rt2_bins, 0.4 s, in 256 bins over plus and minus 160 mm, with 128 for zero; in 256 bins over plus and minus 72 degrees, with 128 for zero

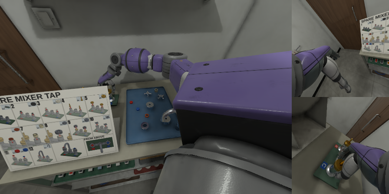R 580 -370 87, -1 -1 -100, 81 59 -1, 45, tips 15 17 124, 23 77 126, 6 77 125, -10 40 66. L 401 291 319, 0 0 -100, -100 0 0, 96, tips 15 12 123, 21 -106 124, 4 -106 125, -13 -107 122. Base. Head -60 43. Camera 123 -72 485, 37 -64 -68, -86 -51 0

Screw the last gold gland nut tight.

0 129 127 128 128 128 184 166 128 132 128 128 121 128 128 123 128 128 128 128 128 128 128 128 128 128 0 128 128 128 128 128 128 128 128 128 128 128 128 128 128 128 128 128
